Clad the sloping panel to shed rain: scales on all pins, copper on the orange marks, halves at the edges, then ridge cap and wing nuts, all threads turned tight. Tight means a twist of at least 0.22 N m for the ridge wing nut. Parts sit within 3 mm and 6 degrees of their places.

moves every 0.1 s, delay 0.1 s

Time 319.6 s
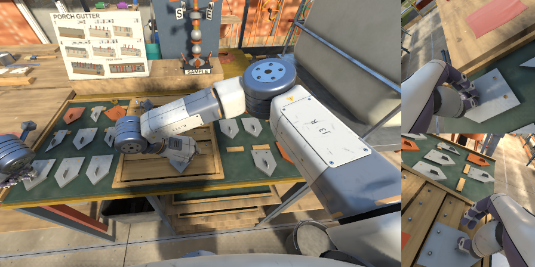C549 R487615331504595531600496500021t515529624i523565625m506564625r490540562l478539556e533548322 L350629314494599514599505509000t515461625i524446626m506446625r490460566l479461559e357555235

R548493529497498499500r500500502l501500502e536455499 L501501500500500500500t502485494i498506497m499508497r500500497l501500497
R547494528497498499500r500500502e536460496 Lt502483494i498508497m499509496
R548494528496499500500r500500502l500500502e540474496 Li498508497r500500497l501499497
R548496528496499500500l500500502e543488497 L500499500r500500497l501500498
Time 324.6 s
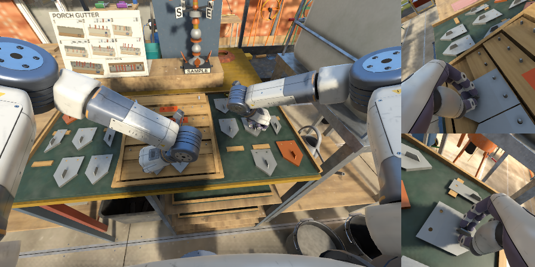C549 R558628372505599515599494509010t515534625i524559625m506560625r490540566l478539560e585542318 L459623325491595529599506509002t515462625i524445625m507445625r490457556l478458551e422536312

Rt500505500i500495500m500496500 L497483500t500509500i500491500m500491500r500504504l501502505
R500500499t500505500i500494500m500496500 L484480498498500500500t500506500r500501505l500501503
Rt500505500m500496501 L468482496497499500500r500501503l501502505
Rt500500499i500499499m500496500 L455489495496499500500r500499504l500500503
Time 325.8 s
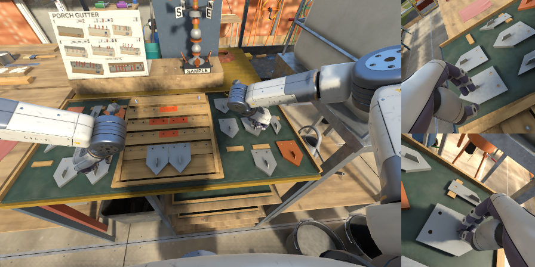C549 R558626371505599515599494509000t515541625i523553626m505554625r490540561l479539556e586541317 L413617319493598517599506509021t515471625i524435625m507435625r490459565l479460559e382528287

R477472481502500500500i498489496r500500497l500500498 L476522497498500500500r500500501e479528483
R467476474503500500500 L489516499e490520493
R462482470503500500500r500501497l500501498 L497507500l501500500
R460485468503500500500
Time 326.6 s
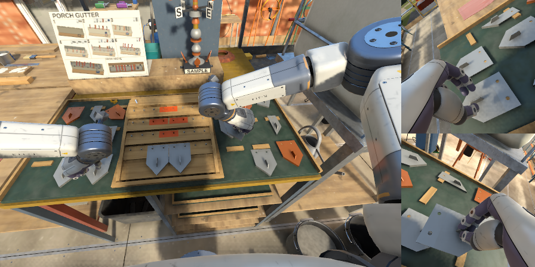C549 R531610351505597523599493509000t515540625i524552626m505554625r490541557l478541552e576531319 L405623319493599515599506509021t515471625i524435625m507435625r490460566l479461560e372538278

R458498467503500500500r500502499l500501499e456489504
R459503466503500500500
R459507467503500500500
R460511468503500500500
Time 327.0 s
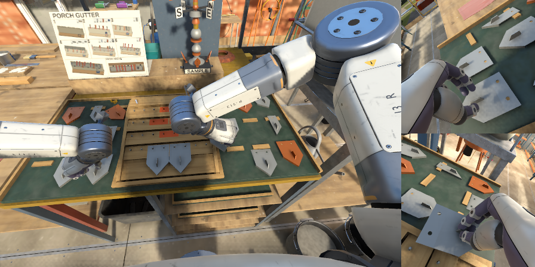C549 R515609338505596528599492508000t515540625i524552626m505554625r490543556l478542551e559527321 L405623319493599515599506509021t515471625i524435625m507435625r490460566l479461560e372538278

R461513470503500500500
R472518479502500500500
R484522490502500500500e481521502
R495517498e495519503
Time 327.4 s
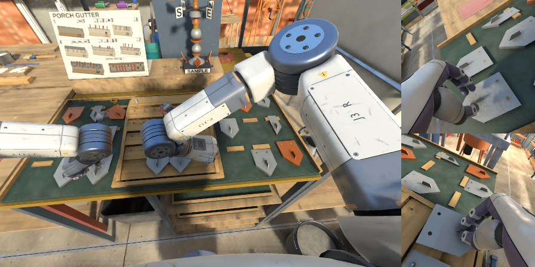C549 R501615328506595532599491508000t515540625i524552626m505554625r490543556l478542551e543533322 L405623319493599515599506509021t515471625i524435625m507435625r490460566l479461560e373538279

R500508500e501510502
Re503501501
hold
hold
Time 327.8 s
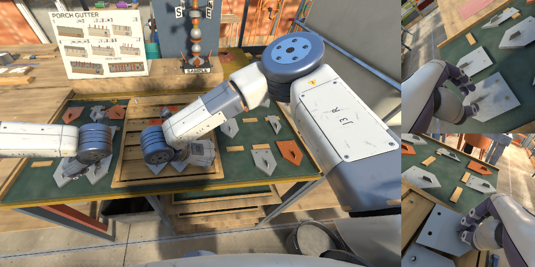C549 R500619327505594532599492508000t515540625i524552626m505554625r490543556l478542551e541538322 L405623319493599515599506509021t515471625i524435625m507435625r490460566l479461560e372538278

hold
R499502501500505503500 L499504501499499500500
R498505501500509506500 L498508501
R498507501500507505500 L498509501499499499500
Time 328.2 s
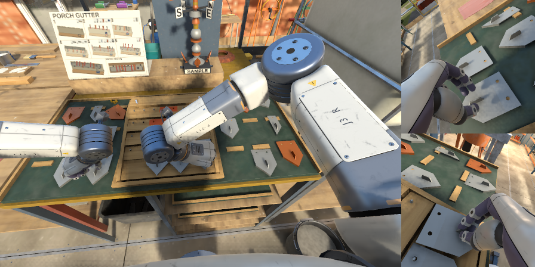C549 R500619328504595532600494504000t515540625i524552626m505554625r490543556l478542551e541538323 L404624319493599514599506509021t515471625i524435625m507435625r490460566l479461560e372538279

R499507501 L499507500
R499507501 L500506499
R500507501 L500505499e498507499
L500504500
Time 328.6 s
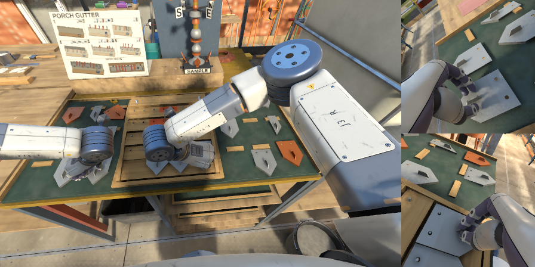C549 R500622328503595532600497499000t515540625i525552626m505554625r490543556l478542551e542541323 L404627319494599513599505510021t515471625i524435625m507435625r490460566l479461560e372540279

R500502500
hold
hold
Rt502510497i498494498m500496499 L500501501t500494500i500505500m500504500
Rt500501500i500499500m500499500 L501502501
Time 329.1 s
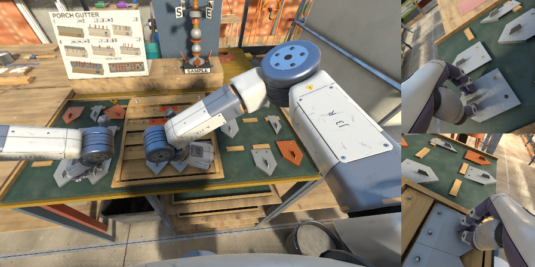C549 R500623328503595532600497500000t515540625i524552626m505554625r490543556l478542551e542541323 L404628319494599513599505510020t515471625i524435625m507435625r490460566l479461560e372541279

Rt500498500i500502500m500502500 L501502501i500505500m500504500
R500499500t500496500i500505500m500505500 Lt500495500i500505500m500504500
R500492500t500490499i500511500m500511500r500499502l500499501 Lt500495500i500505500m500504500
R502482503t500490499i499512499m500511500r500496504l501497503 Lt500495500i500505500m500504500
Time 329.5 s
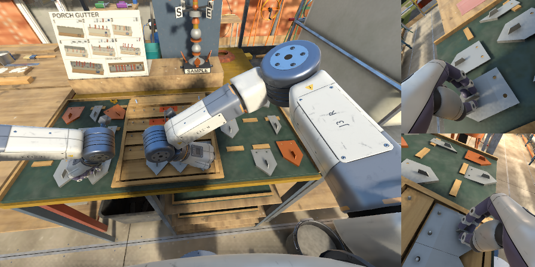C549 R500622328503595532600497500005t515537625i524556626m506558625r490543556l478542551e542541323 L404628319494599513599505510007t515464625i524442625m507441625r490460566l479461560e372541280

R512476514500499500500t500494499i499507499m500505500r500499505l500499504 Lt500495500i500505500m500504500
R523476526499497500500t500498500r500499503l500500504 Lt500495500i500505500m500504501
R534481537499496500500m501498500r500501505l501499504 Lt500499499i499500499m500505500
R539487543498495500500l501499504 Lt500495498i499503499m500501499
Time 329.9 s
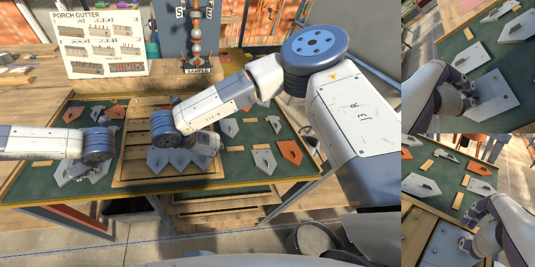C549 R506613335502595531600497502021t515529624i523565625m506565625r490541561l478540555e549535323 L404628319494599513599505510000t515461625i525446626m507445626r490460566l479461560e373541280

R540493545498495499500t500501500l501499503 Lt501487495i498506497m499503497r500500498l500500498
R539495545498495499500r500500502 L500501500t502481493i498509497m499505496r500500497
R539499544499495499500l500500501 Lt502481492i498510496m499507496l501500497
R540501545499495499500r500499501 L499498500t502482493r500500497
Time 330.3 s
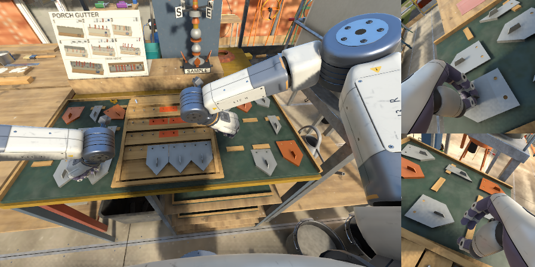C549 R521611353501596528600497509020t515529624i523565625m507564625r490541565l479539559e565531321 L404628319494599513599505510000t515459624i524447626m506445625r490460564l479461558e372541280

R540505545499495499500r500499501 L500490500r500500497l501499497
R540505546499495499500e521501495 L502478500r500500497
R539506544499494499500 L510468500501500500500r500500497l500500498
R539505544499494499500 L520463500503500501500r500500497l500500498
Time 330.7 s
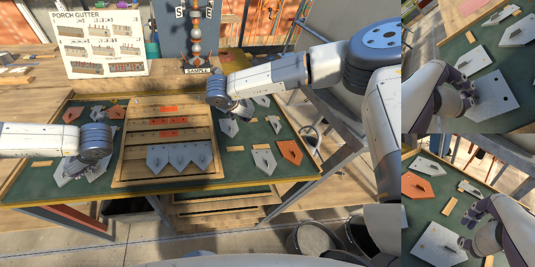C549 R538612371500596526599496516020t515529624i523565625m507564625r490540566l478539559e576531319 L405623319494599513599505510000t515459624i525447625m506445625r490460561l479460555e372540278

R540506544499495499500 L532468501505500502500
R540506546499495499500e514515498 L541477502506500502500r500499498l500499498
R540506546499495499500e513520499 L547490503507500502500
R539506545499495499500 L549499503507500502500e541496541
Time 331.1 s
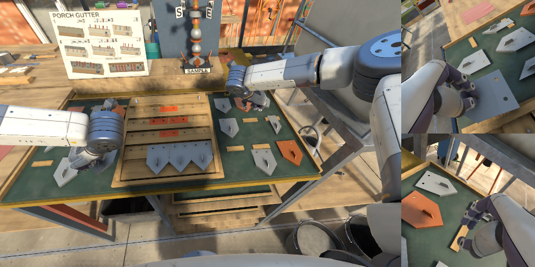C549 R556614391499597524597495525020t515529624i523565625m507564625r490540566l478539559e584537318 L420611320491597522599507510000t515459624i525447625m506445625r491459558l479460552e381534288

R539505545499495499500 L549505503506500502500r499499498l500499499e550491542
R539505544499495499500 L544508503506500502500e551494537
R539506545499495500500 L531514503505500501500
R536508543499495500500 L517519503r500498499
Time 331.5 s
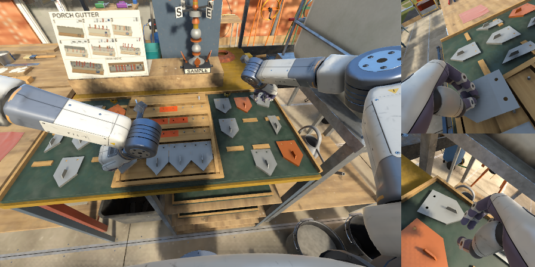C549 R570616406499598521595494531020t515529624i523565625m507564625r490540566l478539559e583542318 L436614321488595529599509511000t515459624i525447625m506445625r490458556l478459551e396532300

R527515534499496499500 L505516502
R516521523500497499500
R507517511
hold
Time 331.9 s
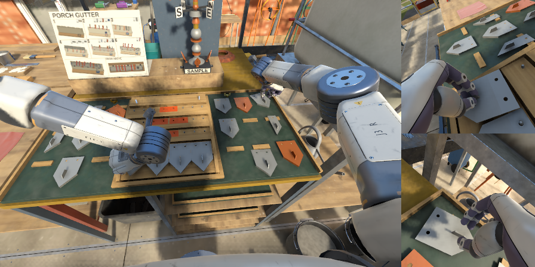C549 R581623418499598519593494536020t515530624i523565625m507564625r490540566l478539559e577552321 L439619322489595530599508511000t515459624i525447625m506445625r490457556l478459551e402536304

R499502500
hold
hold
hold
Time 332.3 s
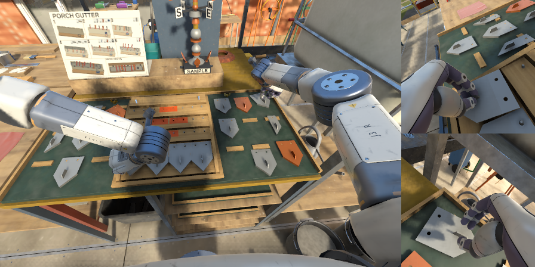C549 R581624419499598520593494536020t515530624i523565625m507564625r490540566l478539559e575554322 L439619322489595530599508511000t515459624i525447625m506445625r490457556l478459551e401536304

hold
R499500500
hold
R499500501
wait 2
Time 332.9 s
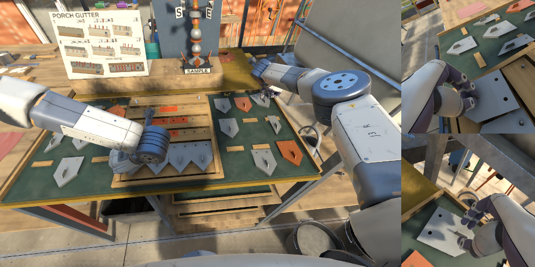C549 R580624419499598520593494536020t515529624i523565625m507564625r490540566l478539559e575555322 L439619322489595530599508511000t515459624i525447625m506445625r490457556l478459551e401536304

hold
R501503499 L500502502500496498500
R502505499 L499505503500493497500
R502507499 L499507503499494497500
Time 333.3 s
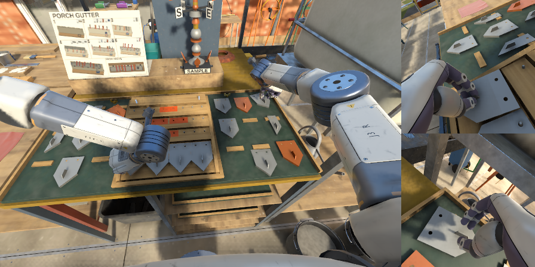C549 R581624419499598520593494536020t515529624i523565625m507564625r490540566l478539559e574555322 L439619322489595530599507514000t515459624i525447625m506445625r490457556l478459551e401536304

R500506500 L499507501
R500506500 L500507501
R500505500 L500507501
R500504500 L500505501
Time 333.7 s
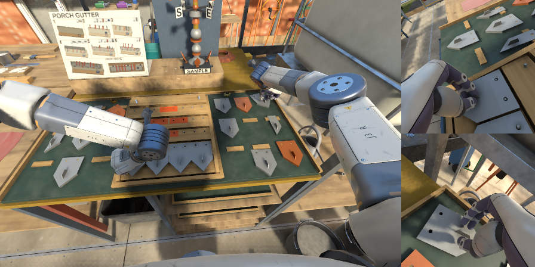C549 R581627419499598520593494536020t515530624i523565625m507564625r490540566l478539559e574556322 L439622323490595529598505518000t515459624i525447625m506445625r490457556l478459551e400538304

L500502500
R500500500
hold
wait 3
R502499500
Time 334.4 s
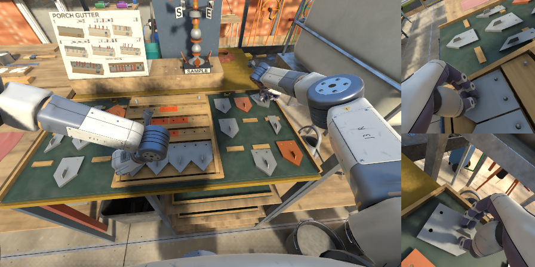C549 R581628419499598520593494536020t515529624i523565625m507564625r490540566l478539559e574557322 L439623323490595529598505518000t515459624i525447625m506445624r490457556l478459551e400539304

hold
R501500499
hold
R500500500
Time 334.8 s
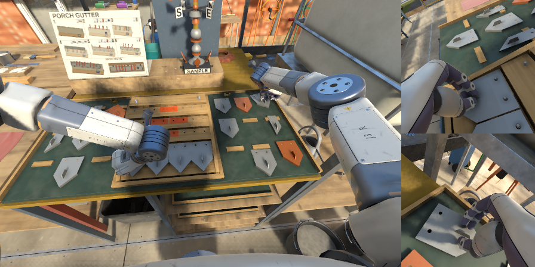C549 R581627419499598520593494536020t515530624i523565625m507564625r490540566l478539559e574557322 L439623323490595529598505518000t515459624i525447625m506445624r490457556l478459551e400539304

hold
R499501500t500505500i500495500m500496500 Lt501491497i498505498m500504498
R499503500 Lt501500500i500501500m500501500
R499504500500501500500t500505500i500495500m500496500 Lt500502500i500498500m500498500
Rt500504500i500495500m500496500 Lt500504500i500496500m500496500
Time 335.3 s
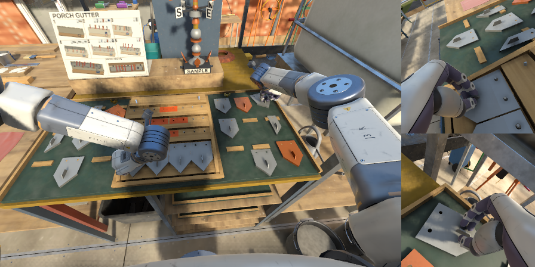C549 R581628419499598520593494535011t515534624i524560625m507560625r490540566l478539559e574558322 L439623323490595529598505518001t515461625i525446626m506445625r490457556l478459551e400539304

Rt500504500i500495500m500496500 L500496500t500510499i501489500m500489500r500501502l500501502
R500500500t500504500i500495500m500496500 L500487500t500511500i500490500m500491501r500504503l501503503
Rt500504500i500495500m500496500 L494479506t500507500m500496501r500501505l500502505
Rt500505500i500495500m500496500 L484475515498501500500t500502500i499498500r500501503
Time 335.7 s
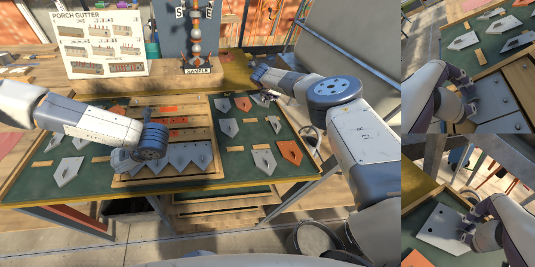C549 R581628419499598520594494535002t515538625i524554626m507555625r490540566l478539559e573558322 L438619324490595529598505518021t515471624i525436626m506435625r490459559l479461554e399536303

Rt500500499i500499500m500496501 L473477525497502500500m500501500r500499505l500500502
Rt500505498i499497498m500499499 L466483532496502500500l501500502
Rt501512495i498494497m499497497r500500498l501500498 L462488536496502500500
Rt502519493i498492496m499495496r500500497 L461490537496502500500r500500502l501500502
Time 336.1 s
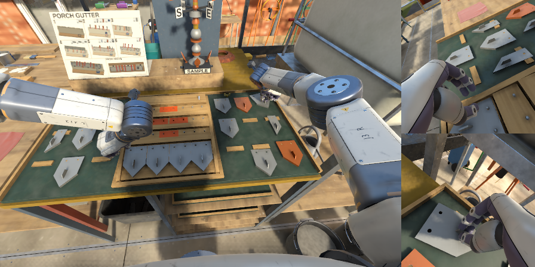C549 R581628419499598520594494535000t515538624i524553625m507553625r490540566l478539559e573558322 L428612333491596525599505515020t515471624i524435626m506436625r490459564l479461557e392532298

Ri498492497m499494497r500500497l501500497 L462495536496502500500l500500502
Rr500500497 L463503535496502500500r500501501
R500494500t502516494r500500497l501500498 L465512534496502500500r500501501e497505499
R500484500i498491497r500500497l500500498 L465520533496502500500
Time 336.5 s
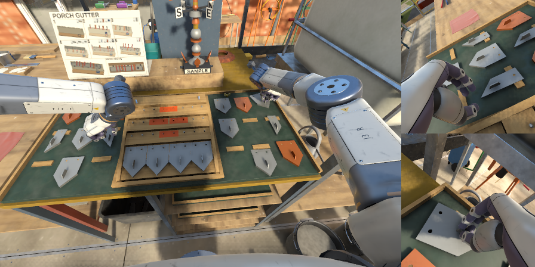C549 R581628419499598520594494535000t515540624i523553625m506554625r490540562l479539556e573558322 L413611348492598519599506512020t515471624i524435626m506436625r490459565l479461559e386531293

R494475495r500500497l500500498 L472525527497502500500
R482472484501501500500 L482530517e500522505
R469475473502502500500i498491496r500501497l500501498 L492525508500501500500e498523503
R462481466502503501500 L497514502e498514501
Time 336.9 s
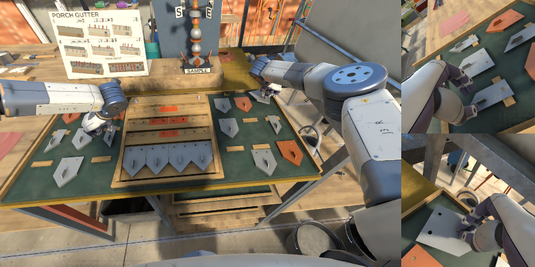C549 R576619415499598521594494534000t515540624i523553626m506554625r490540559l479539554e578550321 L403621357493599515599506510020t515471624i524435626m506436625r490460566l479461559e386536294

R459486464502504501500 Le499504500
R458488464502504501500r499501499l500501499
R458488464501504500500
R457488464501504501500
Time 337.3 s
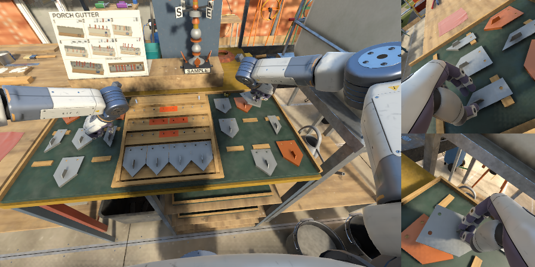C549 R560613401500597525595493529000t515540624i523552625m506554625r490541557l478541552e582540319 L402623357493599515599506510020t515471624i524435626m506436625r490460566l479461559e386540295

R457488464502503501500m500493497r500501499l500501499
R457488463502503501500
R458489463502504500500
R457488464502504500500
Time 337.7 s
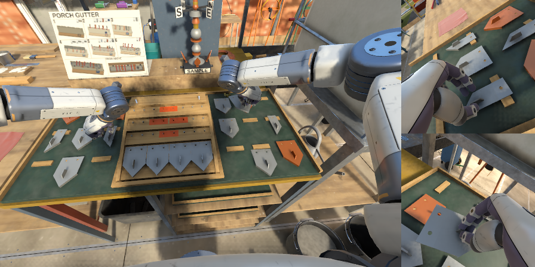C549 R543608387500596528597493524000t515540624i524552625m507554625r490542556l478542551e580535319 L402623357493599515599506510020t515471624i524435626m506436625r490460566l479461559e386540295

R457489464502504501500
R457490464501503501500
R456492463501503501500
R456496463502504500500e467497505
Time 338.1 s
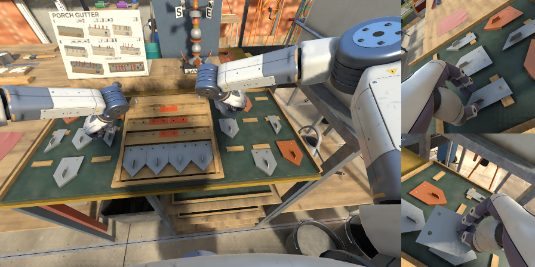C549 R524604371501595531598493519000t515540624i523552625m507554625r490542556l478542551e569531321 L402623357493599515599506510020t515471624i524435626m506436625r490460566l479461559e386540294

R456500463502504500500e465498504
R457503464502504500500
R458505464502504500500
R458507463502503500500e457502500
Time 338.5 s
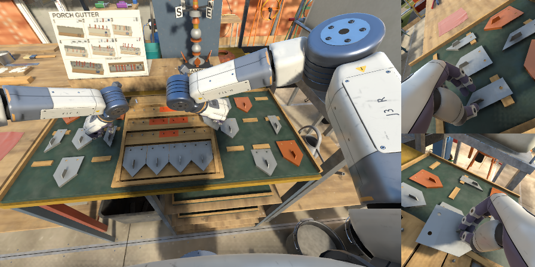C549 R509604358503594534599492514000t515540624i523552625m507554625r490542556l478542551e558531322 L402623357493599515599506510020t515471624i524435626m506436625r490460566l479461559e386540295

R458509464502503500500e454500497
R458510464502503500500e459517499
R466515471502503500500e471536502
R478523483e485547504
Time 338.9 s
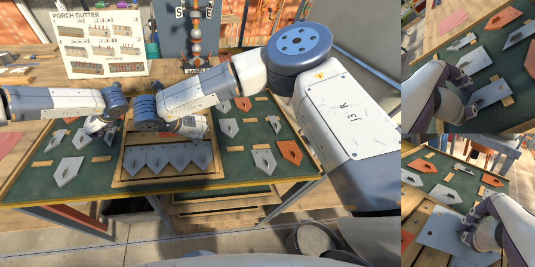C549 R492608344504593536599492509000t515540624i523552625m507554625r490542556l478542551e541534322 L402623357493599515599506510020t515471624i524435626m506436625r490460566l479461559e386540295

R490522495e492537502 Le500500500
R497513499500501501500
hold
Rt503516494i498492497m499492496r500501500
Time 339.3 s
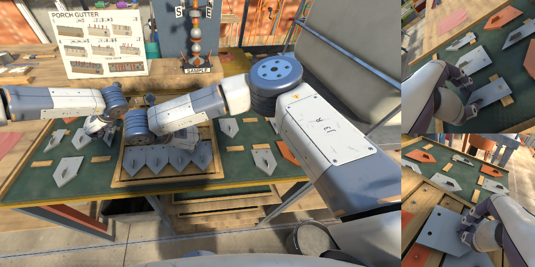C549 R488614341505593537599492507000t515540624i523552625m507554625r490542556l478542551e536548322 L402623357493599515599506510020t515471624i524435626m506436625r490460566l479461559e386540294

hold
R500500500
R501502500499503500500 L500504500
R502505500498507501500 L500508500499501500500
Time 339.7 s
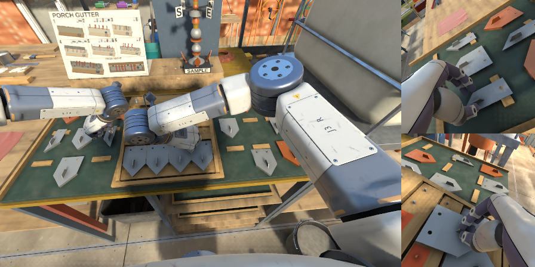C549 R488614341505593537599492507000t515540624i523553625m507553625r490543556l478542551e536548323 L402623357493599515599506510020t515471624i524435626m506436625r490460566l479461559e386540294

R501506500 L499509500
R500507501 L499508500
R500507501 L500507500
R500507501 L500506500
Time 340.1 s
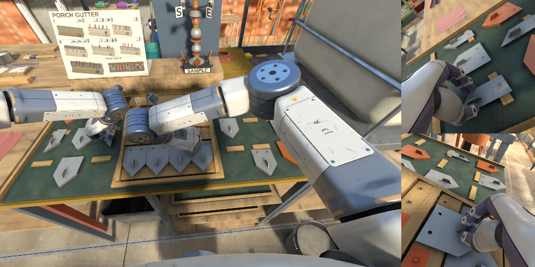C549 R488617341506593535600493501000t515540624i523553625m507553625r490543556l478542551e536550323 L402626357493599514599506509020t515471624i524435626m506436625r490460566l479461559e386542295

R500505501
hold
hold
hold
Rt501508497i499496498m499496498 L501502500500499500500t500495500i500506500m500505500
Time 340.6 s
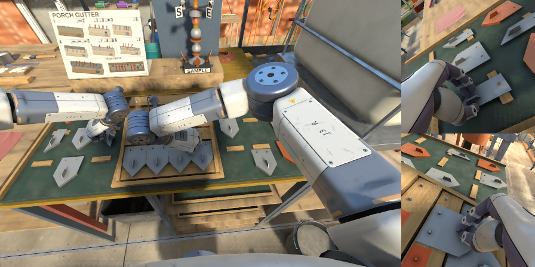C549 R488619341506593535600493501000t515540624i523553625m507553625r490543556l478542551e536551323 L402627357493599515599506509020t515471624i524435626m506436625r490460566l479461559e387543295

Rt500501500i500499500m500499500 L501503501
Rt500498500i500502500m500502500 L501503501i500506500m500506500
R500499500t500496500i500504500m500504500 L501501500500500499500t500496500i500506500m500506500
R500491500t500491500i501512501m500510500r500499502l500499501 Lt500496500i500506500m500505500
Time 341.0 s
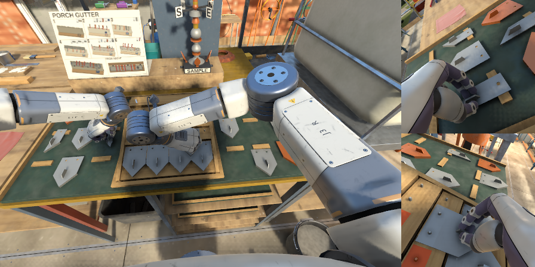C549 R488618341506593535600493501002t515538624i524554626m507555625r490543556l478542551e536551323 L402628358493599514599506510010t515466624i524442626m506442625r490460566l479461559e387543296

R502482502t500491500i500510500r500498504l501498505 Lt500496500i500507500m500505500
R514477511499500500500t500495500r500499503l500499503e516478502 Lt500496500m500505500
R528478521498500500500r500499506l501498503e523464501 Lt500496500i499502499m500502500
R540483529498499500500l501498503e530457499 Lt500497499i499505498m500502499
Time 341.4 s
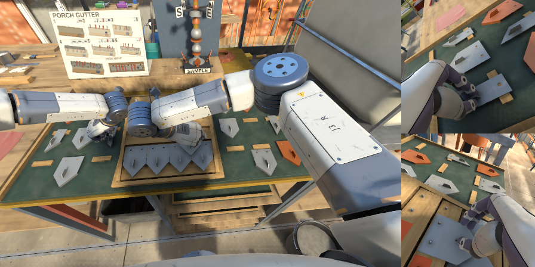C549 R492612344506594534600493501019t515530624i524564626m507564625r490541560l478540555e539547323 L402628358493599514599505510001t515463625i525447626m506447626r490460566l479461559e387543296

R545488533497499500500r500499505e535469499 Lt501491496i498507497m500504497r500500498l500499499
R547492535497499500500r500500502e539482499 Lt502484494i498508497m499507496r500500497l501500497
R547494536497499500500r500500502l500500501 Lt503481493l501499497
R546497535498499500500l500500501 Lr500500497
